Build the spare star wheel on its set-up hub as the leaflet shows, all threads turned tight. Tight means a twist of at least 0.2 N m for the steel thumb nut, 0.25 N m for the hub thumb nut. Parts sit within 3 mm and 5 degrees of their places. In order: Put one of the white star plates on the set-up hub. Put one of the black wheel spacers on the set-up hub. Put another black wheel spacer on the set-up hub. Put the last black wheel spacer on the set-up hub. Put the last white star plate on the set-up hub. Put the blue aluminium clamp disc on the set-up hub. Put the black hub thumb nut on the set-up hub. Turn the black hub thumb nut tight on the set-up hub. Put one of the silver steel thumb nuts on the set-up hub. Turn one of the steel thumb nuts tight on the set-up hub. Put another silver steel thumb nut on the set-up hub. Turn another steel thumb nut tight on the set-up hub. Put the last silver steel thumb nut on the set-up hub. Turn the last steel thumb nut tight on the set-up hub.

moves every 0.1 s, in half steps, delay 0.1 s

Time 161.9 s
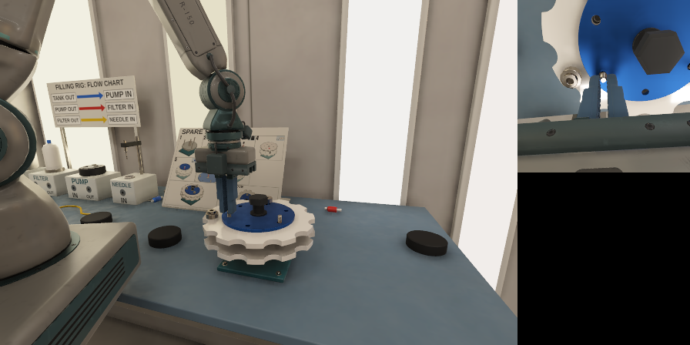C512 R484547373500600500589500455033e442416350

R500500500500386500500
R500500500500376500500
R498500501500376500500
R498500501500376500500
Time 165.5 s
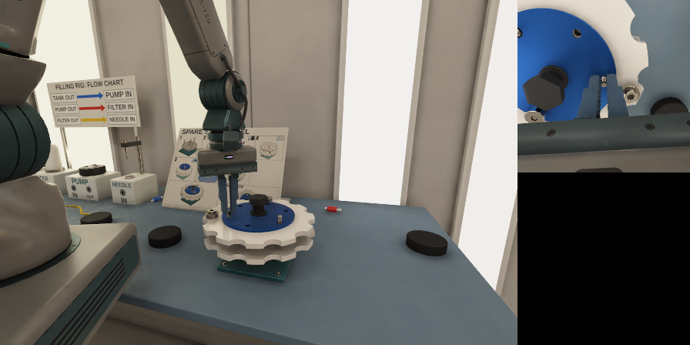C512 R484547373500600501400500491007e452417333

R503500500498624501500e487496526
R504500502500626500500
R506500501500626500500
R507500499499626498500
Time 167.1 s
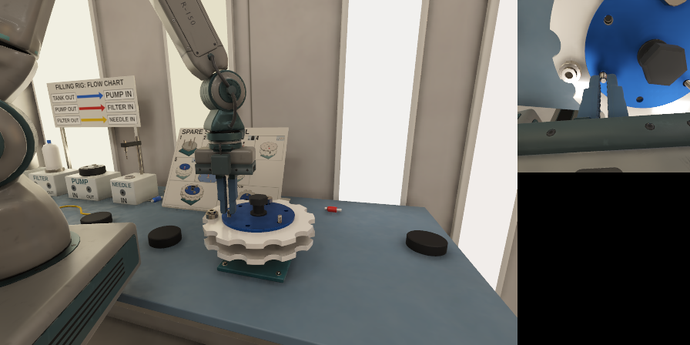C512 R483547373499600500597501475007e442416349

R502502499499434498500
R499500498500386500500e514498479
R498500501500376500500
R500500500500376500500
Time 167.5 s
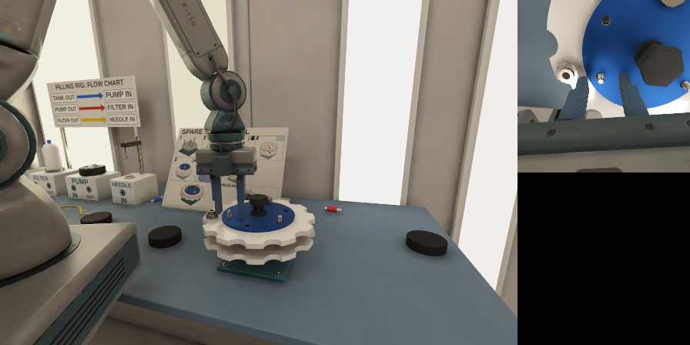C512 R484548373500600501600500509035e444416347

R498500501500376500500
R498500501500376500500
R500500500500376500500
R500500500500378500500e514502476
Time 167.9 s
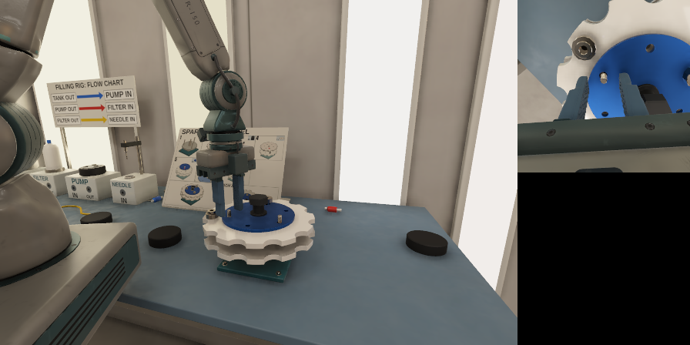C512 R484548373500600501554499584035e446416344

R500500500500378500500
R500500500500376500500
R500500500499376498500
R500500500499376498500
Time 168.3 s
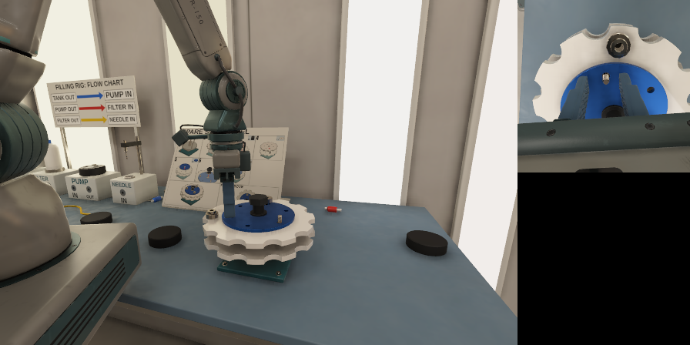C512 R484548373500600500468500595035e448416340

R498500501500376500500e519504472
R498500501500376500500
R500500500500378500500
R500500500500378500500
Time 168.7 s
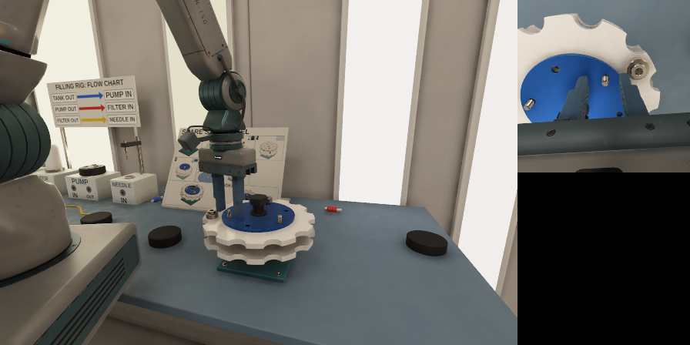C512 R484548373500600500406500534035e452417334

R500500500500376500500
R500500500502376499500
R498500501502376499500e524510463
R498500501500378500500
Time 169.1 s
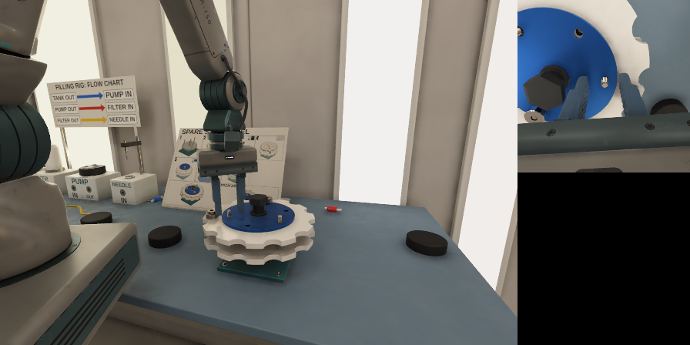C512 R484548373500600500415501448035e456419328

R500500500500378500500
R500500500502376499500
R500500500502384499500
R500500500500426500500
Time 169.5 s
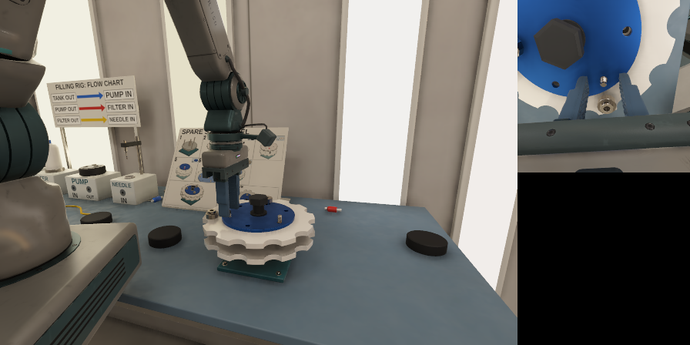C512 R484548373500600500477500403035e461421322

R500500500500472500500
R498500501
hold
R500500500
